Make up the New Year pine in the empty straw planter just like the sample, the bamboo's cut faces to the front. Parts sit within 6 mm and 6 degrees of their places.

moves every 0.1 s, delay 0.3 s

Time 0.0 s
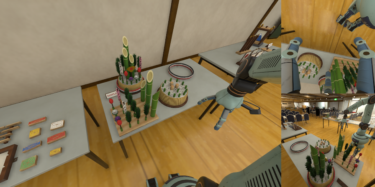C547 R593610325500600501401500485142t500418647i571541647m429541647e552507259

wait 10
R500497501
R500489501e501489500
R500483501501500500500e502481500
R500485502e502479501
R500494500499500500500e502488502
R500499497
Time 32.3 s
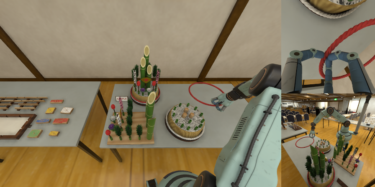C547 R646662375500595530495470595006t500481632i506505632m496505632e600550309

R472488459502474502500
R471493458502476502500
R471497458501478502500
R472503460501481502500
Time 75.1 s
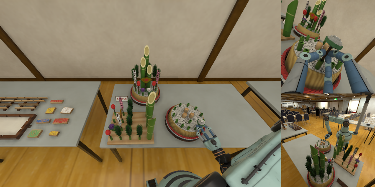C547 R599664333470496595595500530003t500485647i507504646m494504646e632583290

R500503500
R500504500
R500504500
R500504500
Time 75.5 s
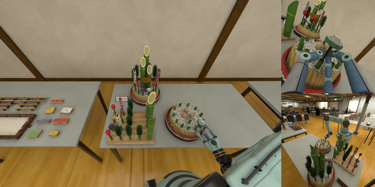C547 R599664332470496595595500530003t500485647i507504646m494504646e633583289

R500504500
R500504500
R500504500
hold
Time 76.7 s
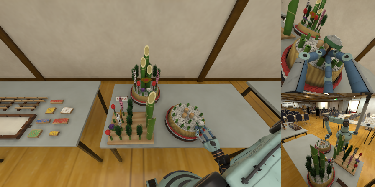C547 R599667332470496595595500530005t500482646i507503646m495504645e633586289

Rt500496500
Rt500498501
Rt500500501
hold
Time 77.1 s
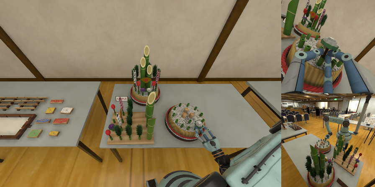C547 R599667332470496595595500530007t500478645i507503646m495503645e633586289

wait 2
R500500499
R500500498
R501499497
R502499496
R502500495
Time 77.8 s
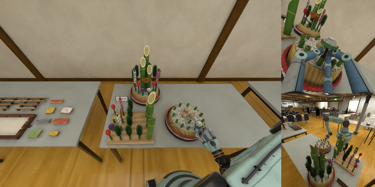C547 R599667332470496595595500530008t500477646i507502646m495503645e633586289

R503500494
R503500493
R503500492
R503500491
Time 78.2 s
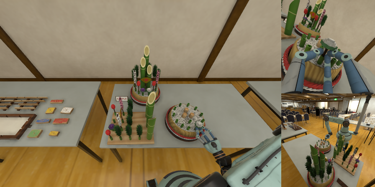C547 R600667330470496595595500530007t500477646i506502645m494501645e634586287

R503499489
R503498488
R504498489
R503499493
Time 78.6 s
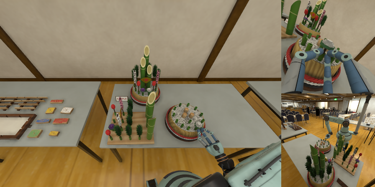C547 R601666326470496595595500530007t500477646i506502645m494501645e636586283

hold
hold
hold
R500491500t500495500i518512501m482513501
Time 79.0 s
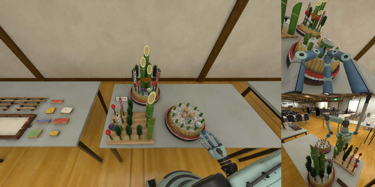C547 R603666322470496595595500530007t500477646i506502645m494501645e639585277

R500479500t500485500i527517501m473518501
R500464500
R500450500
R500441500499500499500m494503500
R500436500497500498500
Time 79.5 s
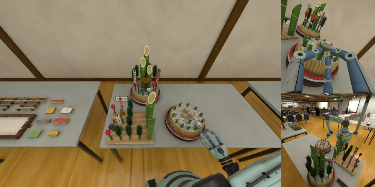C547 R603662322470496595595500530031t500471647i519510646m482510646e638580277

R500432500494500497500
R499434502491500496500
R497438510488499494500
R495443519487499493500
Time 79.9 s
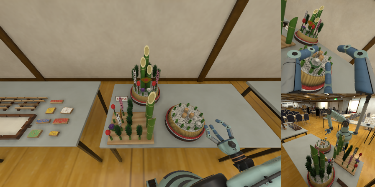C547 R603637322471499596596499529059t500462646i533518646m467519646e627551273

R490447532485500492500
R484453541484500492500
R475458547482500491500
R465466547480500491500
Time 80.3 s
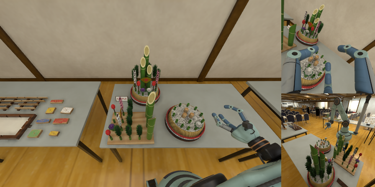C547 R602610326471519594595497530059t500462646i533518646m467519646e590517267

R456475542480500490500
R449482537480499490500
R446489529480499490500
R447494520481499491500
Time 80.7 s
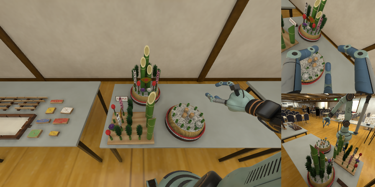C547 R589592348476551582595493532059t500462646i533518646m467519646e548506252

R448497513482499492500
R444500509482499492500
R442503506481499491500
R440505502480500491500
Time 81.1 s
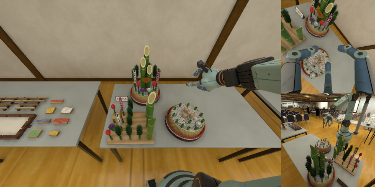C547 R565588359484576564593489536059t500462646i533518646m467519646e547506245

R437507499480500492500
R435509496480499492500
R435511494481499492500
R435512492482499493500
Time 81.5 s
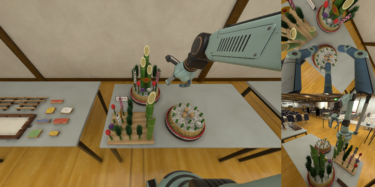C547 R542589360494590542591488539059t500462646i533518646m467519646e550506251

R434513491482499494500
R434515489484499495500
R436517488486499496500
R437518487489499497500
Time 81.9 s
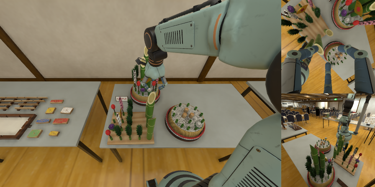C547 R514593357505599515589489544059t500462646i533518646m467519646e543509270

R436519486492500499500
R437521485496500500500
R440523485
R443527484
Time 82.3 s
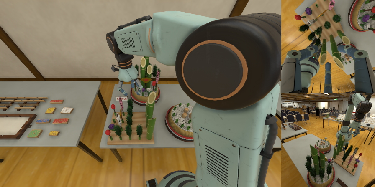C547 R486600352513599495588491547059t500462646i533518646m467519646e527519286

R446531485
R461538489
R478545494
R491554497
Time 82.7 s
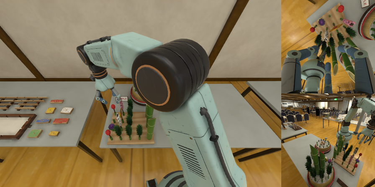C547 R459610345514599491588492548059t500462646i533518646m467519646e510528291

R498561500
R501566501
R501565500
R500561500
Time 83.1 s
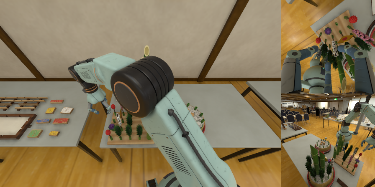C547 R447630341513599491588492548059t500462646i533518646m467519646e500538295

R500556500
R500541500
R501527499
R501513500
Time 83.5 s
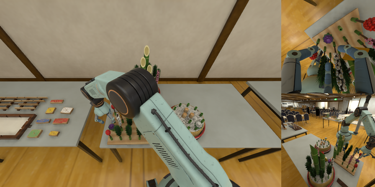C547 R447662342513599491588493548059t500462646i533518646m467519646e493553302

hold
hold
hold
R500509498t500504500i496499500m504498500
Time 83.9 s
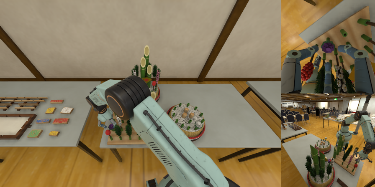C547 R447672341513599491588493548059t500462646i533518646m467519646e491556303

R501518497t500505500i496498500
R501522498i496498500
R500521500t500505500i496498500m504498500
R500513501t500504500i496498500
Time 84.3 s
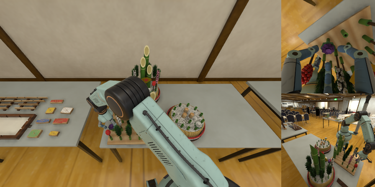C547 R447676341513599491588493548054t500466646i531518646m470517646e490558304

R500504500t500504500i496498500m504498500
Rt500499500i499500500m504498500
Rt500499500i501500500
Rt500503499i497498499m502499499
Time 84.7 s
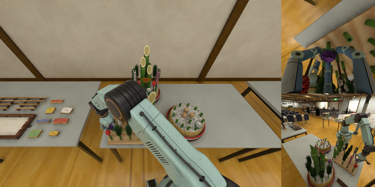C547 R447681341513599491588493548046t500470646i527516646m473516646e489562305

Rt500507498i492495498m506497498
Rt500510497i488493496m510494496
Rm510494496
hold
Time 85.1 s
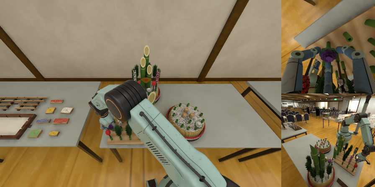C547 R447681341513599491588493548043t500470646i527515646m475515646e489562305

hold
R500491500i489494496
R500482500
R500474500
R500468500
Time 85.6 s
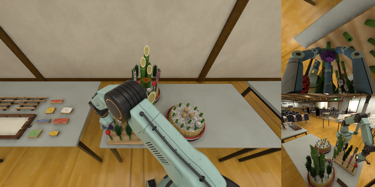C547 R447681341513599491588493548042t500471646i526515646m476514646e489561304

R500458500
R500450500
R500447500
R500446500499501499500
